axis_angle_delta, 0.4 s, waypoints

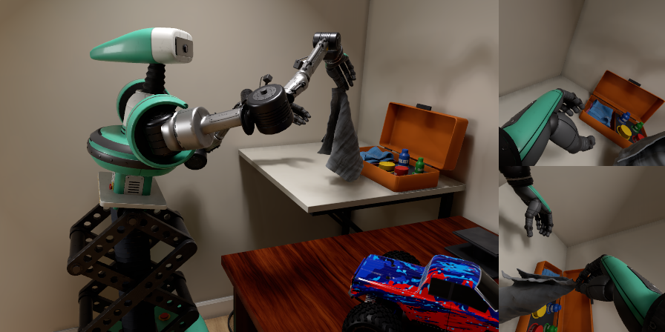R 662 -123 328, 55 -1 -83, 33 92 22, 0, tips 16 47 124, 21 60 125, 4 48 126, -12 47 122, -27 49 109. L 622 63 192, 61 -63 -48, -74 -67 -6, 56, tips 15 -11 125, 21 -82 126, 4 -82 125, -13 -82 122, -27 -85 109. Base. Camera -102 -1298 498, 33 89 -31, 94 -35 1

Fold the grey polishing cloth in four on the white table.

right position: 0.2 0.0 2.1; rotation: 0.28 -0.91 -0.30 1.6; gripper: 0.0; thumb: 0.0 0.8 -0.3; index: 0.0 -0.4 -0.1; middle: 0.0 -0.4 -0.2; ring: 0.0 0.0 0.0; little: -0.1 0.0 0.0
left position: -0.4 0.0 0.1; rotation: -0.92 -0.03 0.39 4.8; gripper: 5.7; thumb: 0.0 0.1 0.0; index: 0.0 0.0 0.0; ring: 0.0 0.0 0.0; little: 0.0 0.1 0.0
base: 0.0 0.0 0.0
